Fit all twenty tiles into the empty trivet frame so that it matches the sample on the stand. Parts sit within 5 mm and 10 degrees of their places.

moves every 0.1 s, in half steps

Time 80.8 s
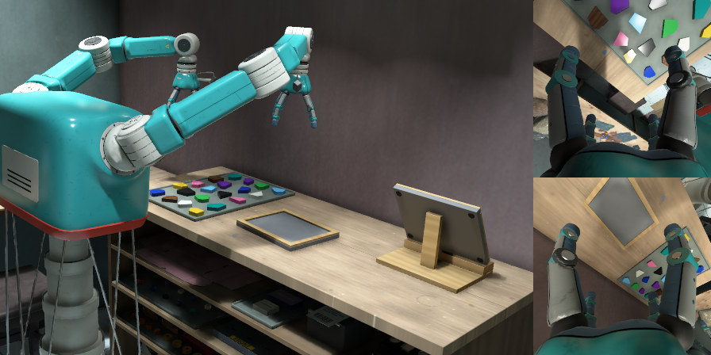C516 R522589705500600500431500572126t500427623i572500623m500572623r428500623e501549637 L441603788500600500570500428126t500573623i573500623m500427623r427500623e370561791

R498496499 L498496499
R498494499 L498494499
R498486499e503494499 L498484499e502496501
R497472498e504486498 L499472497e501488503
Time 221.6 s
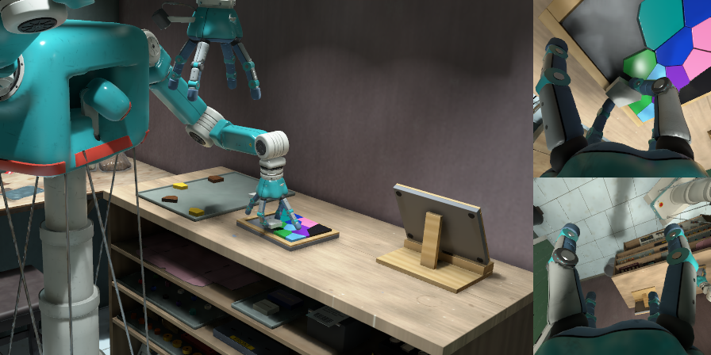C516 R479540523500600500537500593126t500427623i572500623m500572623r428500623e411508514 L511655683505600507563491577031t500522623i583500617m500477623r412500615e462603735

L496496500
hold
hold
L499498502
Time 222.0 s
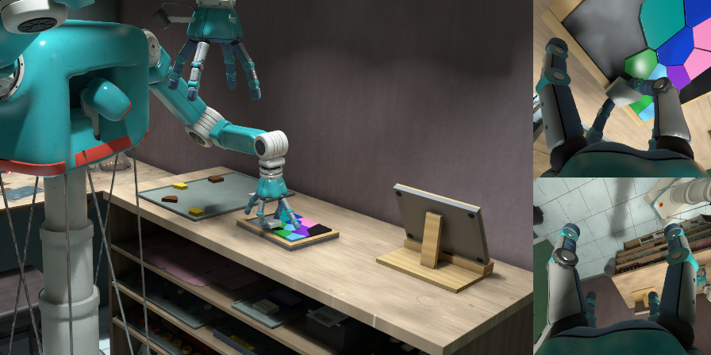C516 R479540523500600500537500593126t500427623i572500623m500572623r428500623e411508514 L511655683505600507563491577031t500522623i583500617m500477623r412500615e462603735

hold
L499498502499500497500
L500500504500500491500
L500502504500500491500
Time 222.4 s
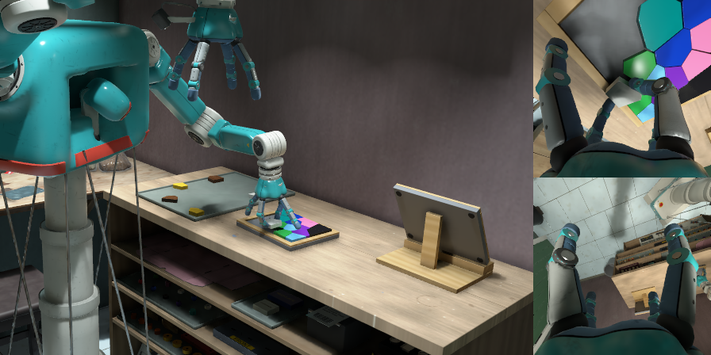C516 R479541523500600500537500593126t500427623i572500623m500572623r428500623e411508514 L511655684509599507563489577031t500522623i583500617m500477623r412500615e461603736

L501504503
L500506500499500497500
L498510499
L500508500
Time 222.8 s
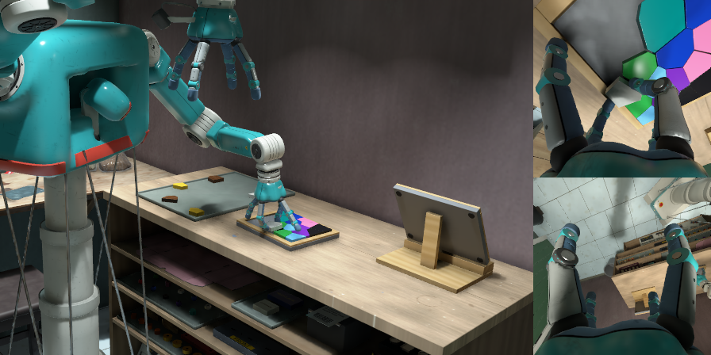C516 R479541523500600500537500593126t500427623i572500623m500572623r428500623e411508514 L511657684510599507563488577031t500522623i583500617m500477623r412500615e460604736

L505502503
L508498502
hold
hold
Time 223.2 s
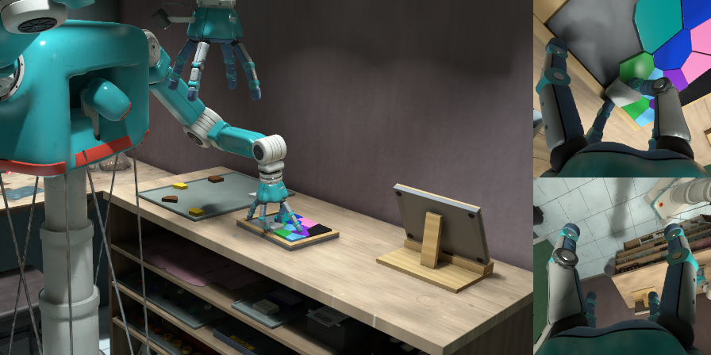C516 R479541523500600500537500593126t500427623i572500623m500572623r428500623e411508514 L513658684510599507563488577031t500522623i583500617m500477623r412500615e460604736

hold
L498496499
L497498496
hold
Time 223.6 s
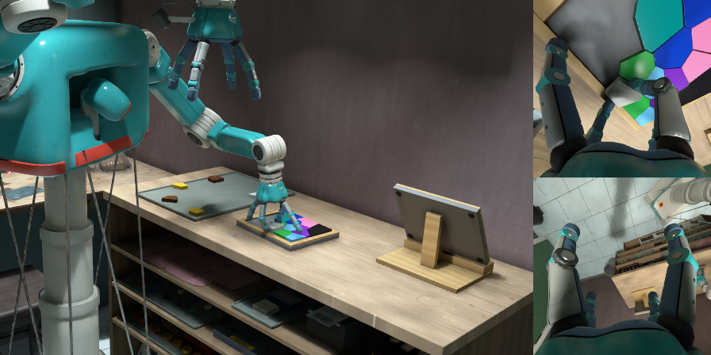C516 R479540523500600500537500593126t500427623i572500623m500572623r428500623e411508514 L513658683510599507563488577031t500522623i583500617m500477623r412500615e460604735

hold
hold
L499496502t500498499m500503499r499500500
L499494502t500501500m500501500
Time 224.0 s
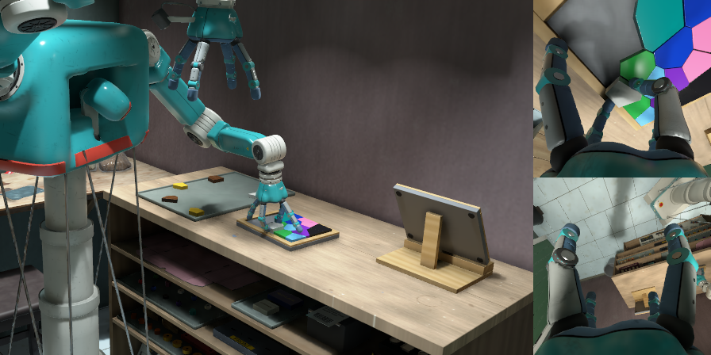C516 R479540523500600500537500593126t500427623i572500623m500572623r428500623e411508514 L513658683511599507563488577032t500522623i583500617m500477623r412500615e460604735

Lt500502500m500498500
L498492499t500503500m500497500
L498482499t500503500m500496500
L499474502t500506500i504500498m500495500r499500499
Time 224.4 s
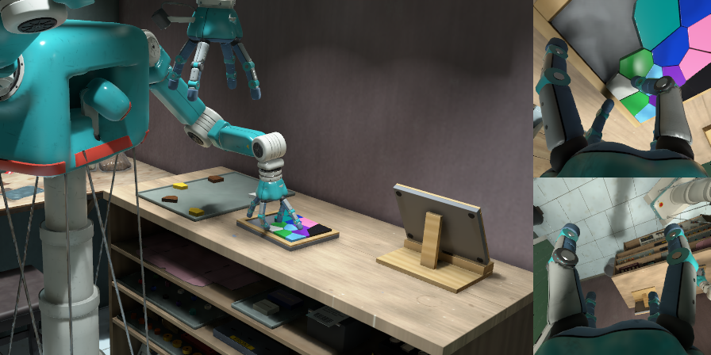C516 R479541523500600500537500593126t500427623i572500623m500572623r428500623e411508514 L513655683511599507563488577038t500525623i583500617m500474623r412500615e461603736

L499472502i508500495m500495500r495500496
L498474499t500504500i509500494r494500495e513486506
L498484499i508500494m500498500r494500495e513486506
Li506500495e505494503
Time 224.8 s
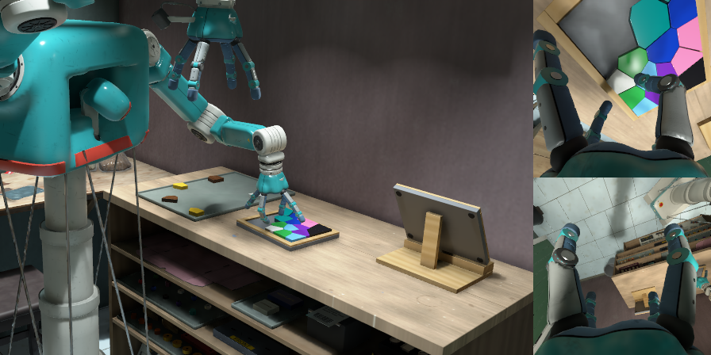C516 R479541523500600500537500593126t500427623i572500623m500572623r428500623e411508514 L513651683511599507563488577047t500530623i593500611m500470623r406500610e463601737

Lr497500498
hold
L500496504500498500500t500496500m500504500
L507486521497482501500t500489500i501500499m500512500
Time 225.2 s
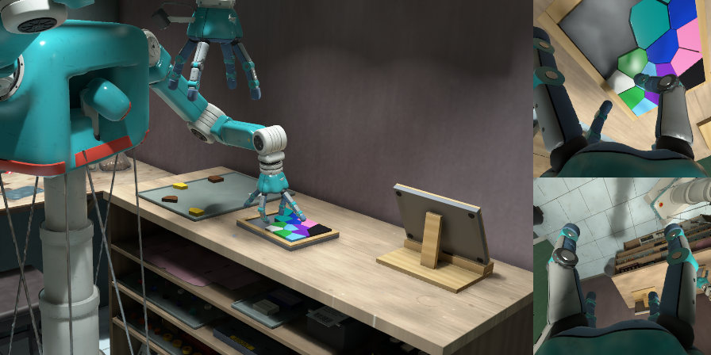C516 R479541523500600500537500593126t500427623i572500623m500572623r428500623e411508514 L513651684510599507561488578044t500528623i596500609m500471623r404500608e463601737

L515478541495464502500t500489500m500512500
L525482566492448503500t500488500m500512500
L533490586492438503500t500497499m500506498
L537498595492432503500t500488494i497500503m500519491r502500502
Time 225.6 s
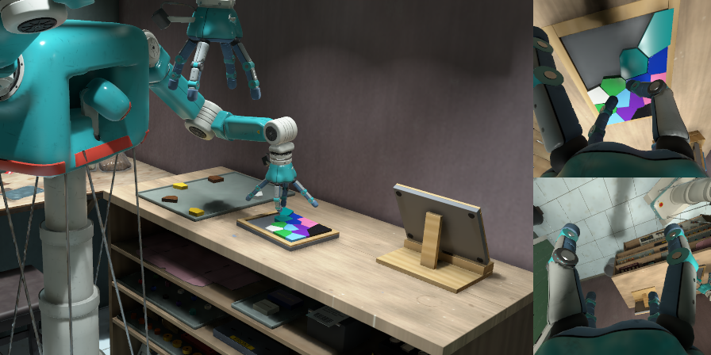C516 R479540523500600500537500593126t500427623i572500623m500572623r428500623e411508514 L519648699506600504525494597020t500517623i596500608m500483622r404500609e460600742

L538504593491432504500t500498500i500500501m500503499r501500500
L537510592493432505500t500489495i497500503m500515492r502500501
L535514587496434504500t500504503i501500499m500495504r499500499
L528520570496444503500t500498499i500500499m500503499r498500498
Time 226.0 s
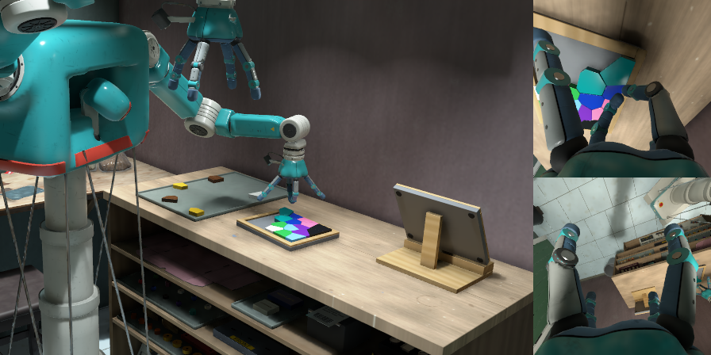C516 R479540523500600500537500593126t500427623i572500623m500572623r428500623e411508514 L527651718501600501476499597005t500511621i594500610m500492619r407500612e459598745

L517520547496460503500t500491495i499500501m500512493r499500499
L506512523499480502500t500500501i502500498m500500501r497500497
Lt500496498i501500499m500506497r499500499
Lt500506504i503500497m500490506r498500498
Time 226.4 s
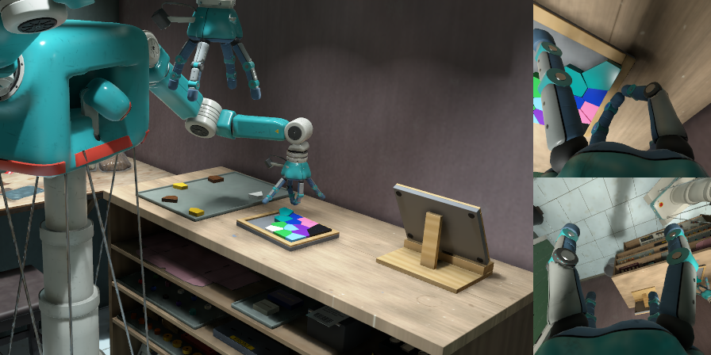C516 R479541523500600500537500593126t500427623i572500623m500572623r428500623e411508514 L529654722500600500463500593000t500508620i593500611m500496618r408500612e459599744

L498496499500500500500t500505503i503500497
L497498501500494500500
L493504501500468500500
L487508500500444500500
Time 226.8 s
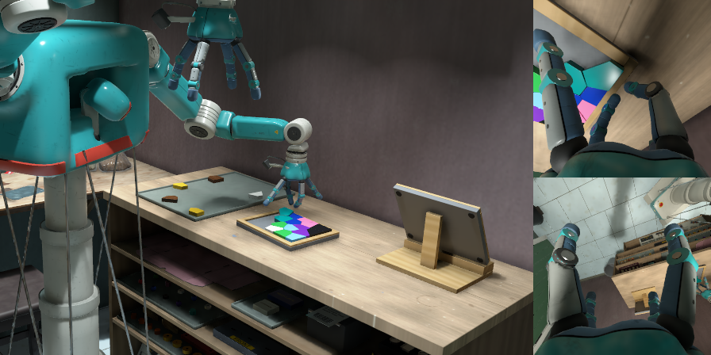C516 R479540523500600500537500593126t500427623i572500623m500572623r428500623e411508514 L528654722500600500449500586012t500513623i593500611m500487623r409500613e458599744

L488512501500456500500e485522486
L495510502
L495506497
L493500496
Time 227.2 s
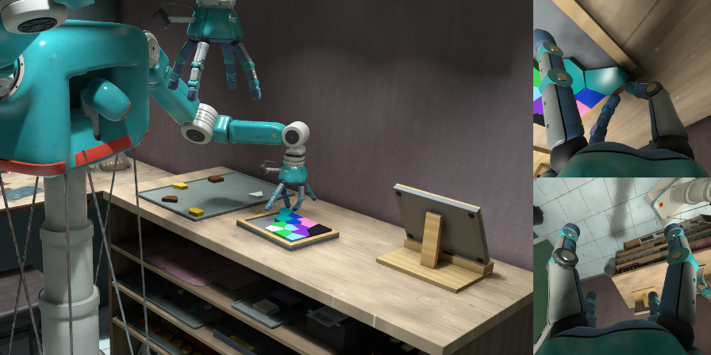C516 R479541523500600500537500593126t500427623i572500623m500572623r428500623e411508514 L526657722500600500438500578013t500513623i593500611m500487623r409500613e456602742

L491498496
L491496496
L496486498
L502476501
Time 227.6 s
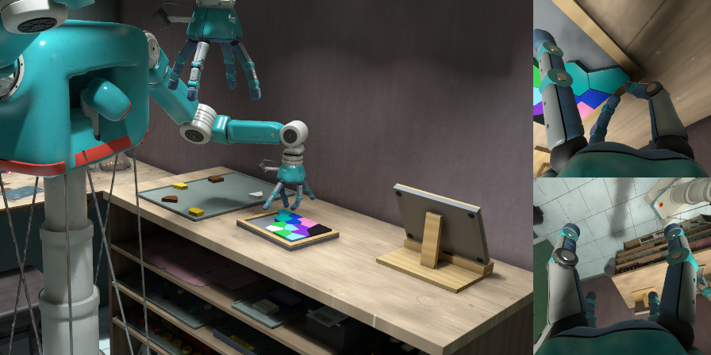C516 R479540523500600500537500593126t500427623i572500623m500572623r428500623e411508514 L526655721500600500438500578013t500513623i593500611m500487623r409500613e455603742

L503480504
L499492502
hold
hold
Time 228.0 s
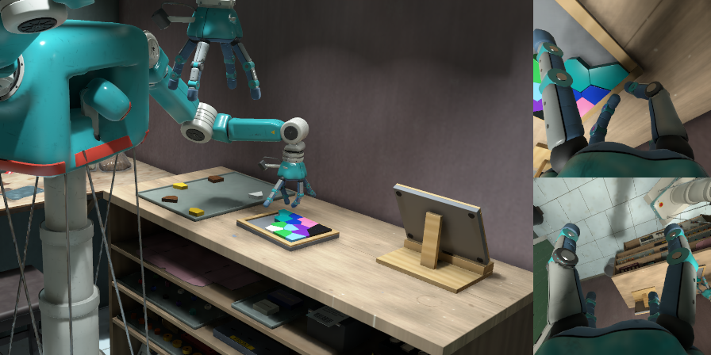C516 R479540523500600500537500593126t500427623i572500623m500572623r428500623e411508514 L526654721500600500438500578013t500513623i593500611m500487623r409500613e456602743

L488496501500518500500t500508500m500491500
L478496500500540500500t500517500m500483500
L469496500500556500500m500484500
L462494499500568500500
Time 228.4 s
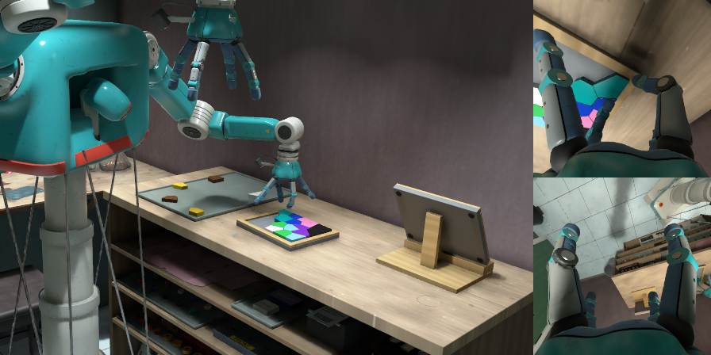C516 R479540523500600500537500593126t500427623i572500623m500572623r428500623e411508514 L521653721500600500465500594042t500528623i593500611m500473623r409500613e453601746

L461494498500574500500
L459494497500576500500
L458494499500576500500
L458496499500576500500
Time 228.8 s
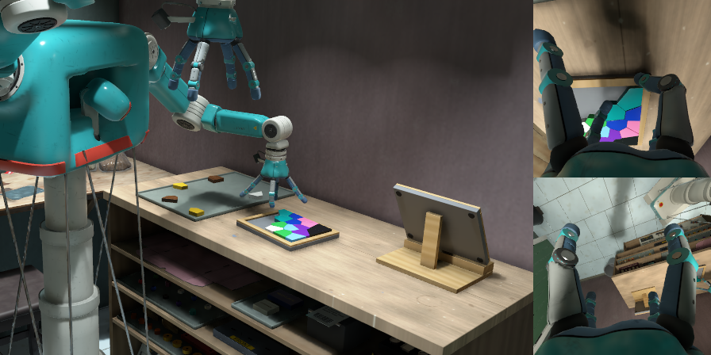C516 R479540523499600500537500593126t500427623i572500623m500572623r428500623e411508514 L512653721500600501522499598047t500530623i593500611m500470623r409500613e449596754

L461496498500574500500
L461496498498574499500
L459496497498574499500e479478528
L458496499500574500500e481478524
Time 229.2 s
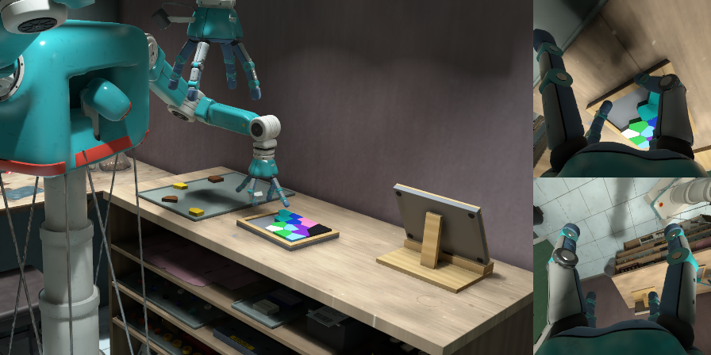C516 R479541523499600500537500593126t500427623i572500623m500572623r428500623e411508514 L503653720500600500570500572047t500530623i593500611m500470623r409500613e444591761

L458496499502576501500
L460496500500576500500
L460496500500576500500
L459496497500576500500
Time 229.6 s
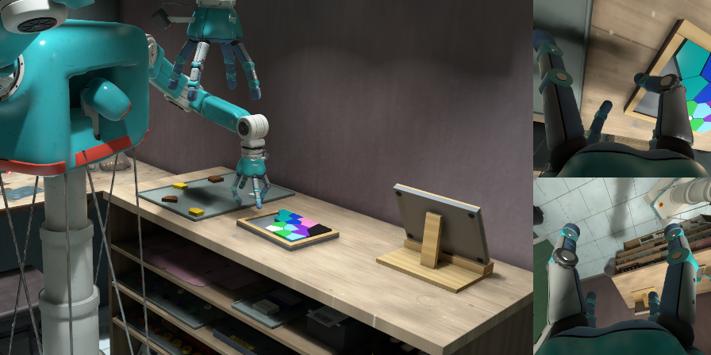C516 R479541523500600500537500593126t500427623i572500623m500572623r428500623e411508513 L495652720500600501597500523047t500530623i593500611m500470623r409500613e442584767

L459496497500576500500
L458496499500574500500
L460496500500574500500
L461498498500576500500
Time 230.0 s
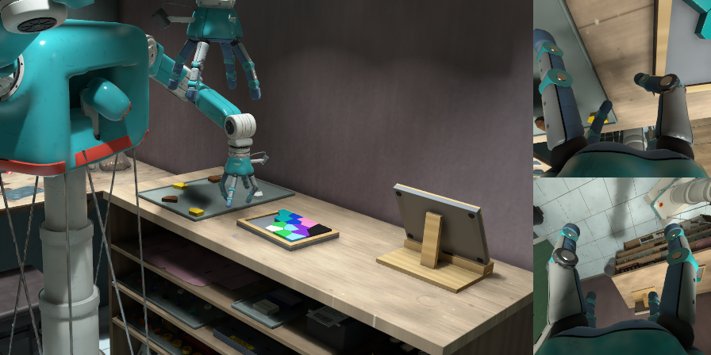C516 R479540523500600500537500593126t500427623i572500623m500572623r428500623e411508513 L486652720500600501594500467047t500530623i593500611m500470623r409500613e440577771

L461498498500574500500
L458498499500574500500
L458498499500576500500
L459498497500576500500
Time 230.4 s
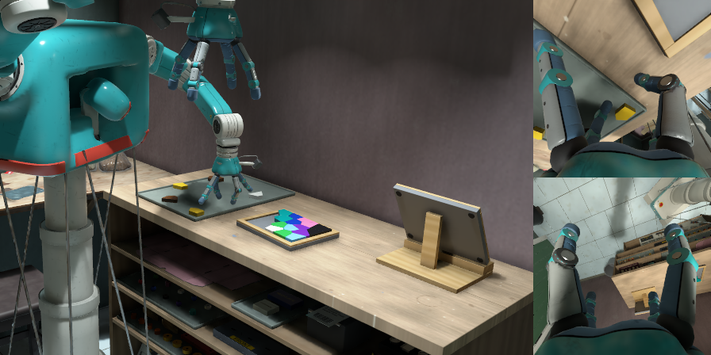C516 R479540523500600500537500593126t500427623i572500623m500572623r428500623e411508513 L477652720500600501562500421047t500530623i593500611m500470623r409500613e440569774

L459498497500574500500
L460500500500574500500
L460500500500576500500
L459500497500576500500
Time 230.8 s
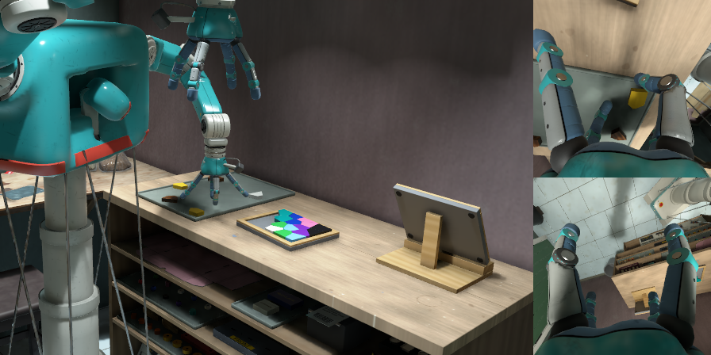C516 R479540523500600500537500593126t500427623i572500623m500572623r428500623e411508513 L469652719500600501510501401047t500530623i593500611m500470623r409500613e441563775

L459502497500576500500
L459504497500574500500
L461506498500574500500
L462508499500572500500
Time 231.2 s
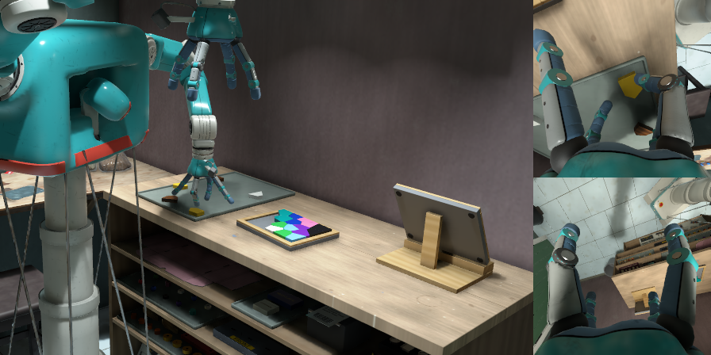C516 R479540523500600500537500593126t500427623i572500623m500572623r428500623e411508513 L460654719500600501456501410047t500530623i593500611m500470623r409500613e441560776

L471510499500560500500
L482510500500544500500
L491506500500522500500
L497502501500506500500
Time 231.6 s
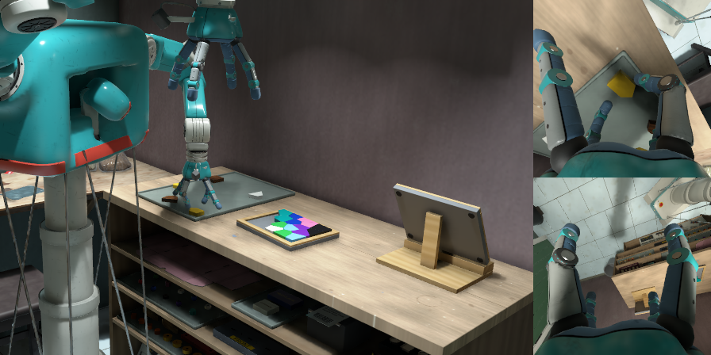C516 R479540523500600500537500593126t500427623i572500623m500572623r428500623e411508513 L457656719500600500434501425047t500530623i593500611m500470623r409500613e441561775

hold
hold
L500508504
L498518508
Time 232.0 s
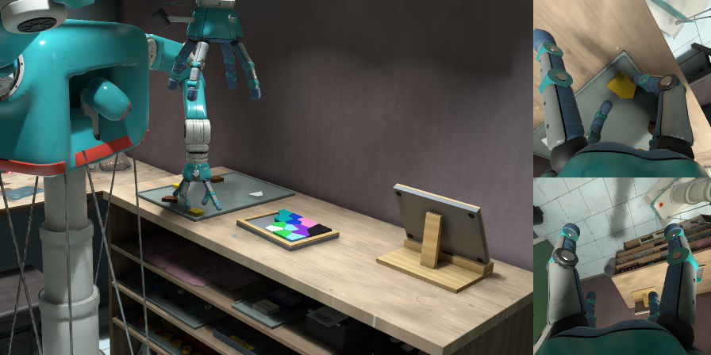C516 R479540523500600500537500593126t500427623i572500623m500572623r428500623e411508513 L457658719500600500434500425047t500530623i593500611m500470623r409500613e441561775

L499520506
L500516504
L507508508
L513502515
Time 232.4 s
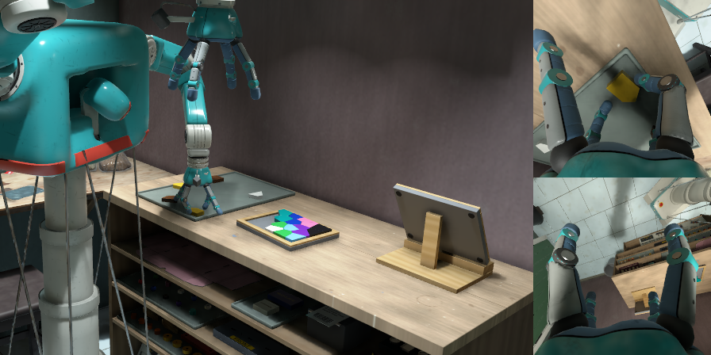C516 R479540523500600500537500593126t500427623i572500623m500572623r428500623e411508513 L458661721500600500434500425047t500530623i593500611m500470623r409500613e440563775

L516498517
L511498514
L502498505
L495498497
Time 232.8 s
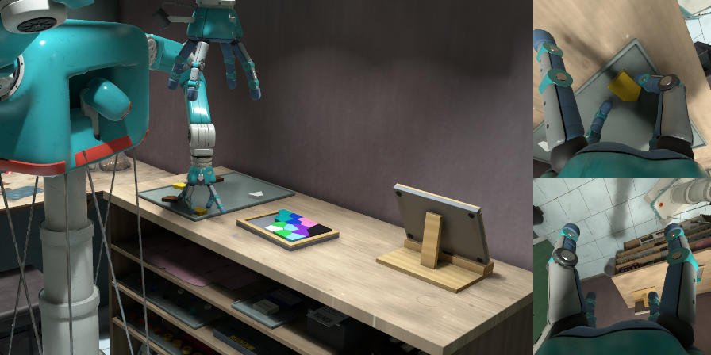C516 R479540523500600500537500593126t500427623i572500623m500572623r428500623e411508513 L460661723500600500434500425047t500530623i593500611m500470623r409500613e441561775

hold
hold
L498498499
hold
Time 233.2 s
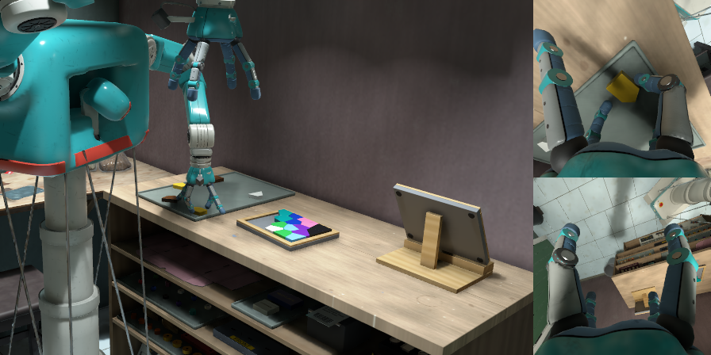C516 R479540523500600500537500593126t500427623i572500623m500572623r428500623e411508513 L459661722500600500434500425047t500530623i593500611m500470623r409500613e441562775

Lt500496500m500504500r494500495
L496498496t500495500m500505500
L495500493t500495500m500505500
L496502496t500495500m500505500
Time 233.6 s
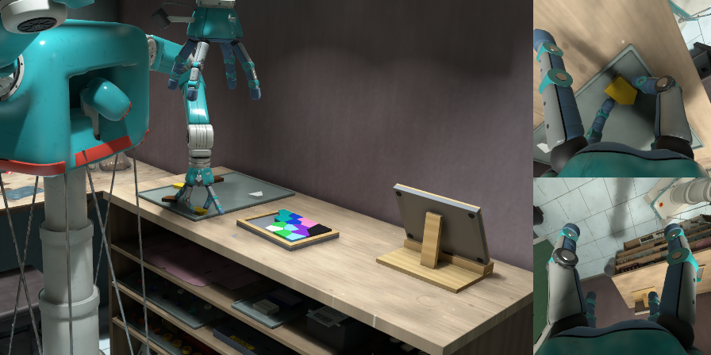C516 R479540523500600500537500593126t500427623i572500623m500572623r428500623e411508513 L459661721500600500434500425038t500525623i593500611m500474623r404500609e441563775

L498502499t500495500m500505500
Lt500495500m500505500
Lt500495500m500505500
Lt500499499m500502499
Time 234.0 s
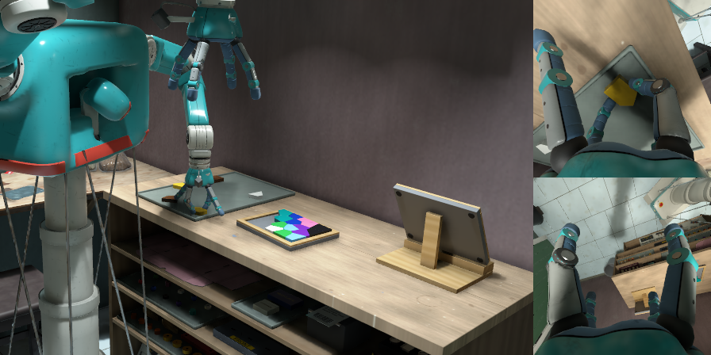C516 R479540523500600500537500593126t500427623i572500623m500572623r428500623e411508513 L459662721500600500434500425030t500521624i593500611m500478624r404500608e441563775

L498496499t500496498i502500498m500507497r502500501
L498484499i499500501m500508497r504500503
L503468499500498500500t500495498i498500502r505500504
L516458495498484499500i498500502r505500504
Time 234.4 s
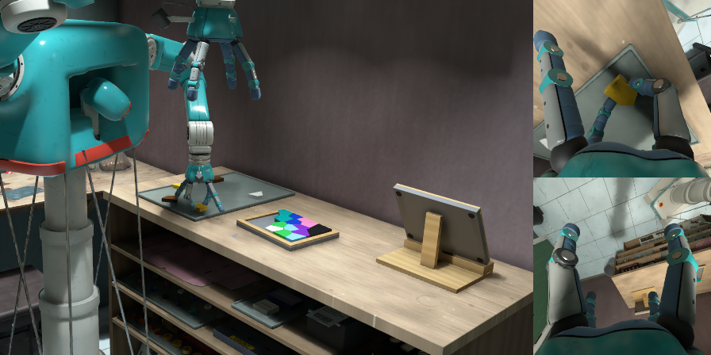C516 R479540523500600500537500593126t500427623i572500623m500572623r428500623e411508513 L459657721500600500435500424029t500521623i591500613m500479623r408500612e441561775

L534456486495468497500i498500502r505500504
L563462473491452496500r505500504
L585468464489440495500r506500504
L597478459487436496500
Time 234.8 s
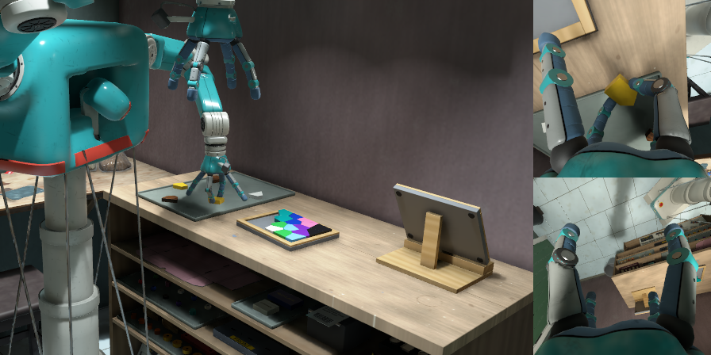C516 R479540523500600500537500593126t500427623i572500623m500572623r428500623e411508513 L474650715505600495468496405029t500521623i589500614m500479623r414500616e444559775

L599484458486436497500
L599490458485436499500i499500501r503500502
L599496458485434499500
L597502459484436501500
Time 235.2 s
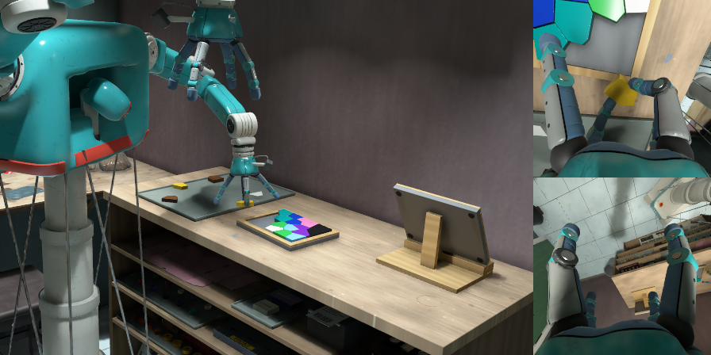C516 R479540523500600500537500593126t500427623i572500623m500572623r428500623e411508513 L496649705510599487516486402029t500521623i589500615m500479623r417500618e450571769

L591508461484440501500
L571518471487450500500
L546522480489464499500
L522514491494480499500
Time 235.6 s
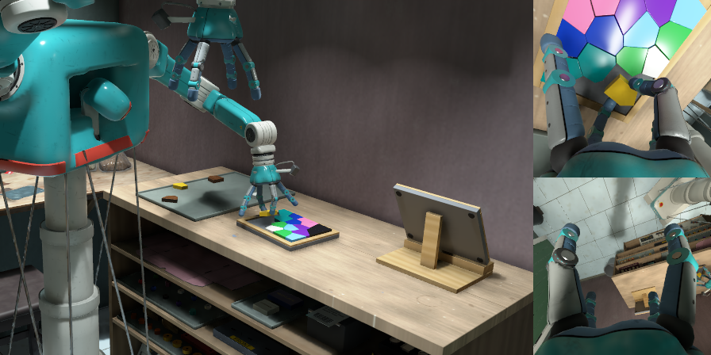C516 R479541523500600500537500593126t500427623i572500623m500572623r428500623e411508513 L509653700514597482545478413029t500521623i588500615m500479623r417500619e454583761

hold
hold
hold
L501502503502498496500
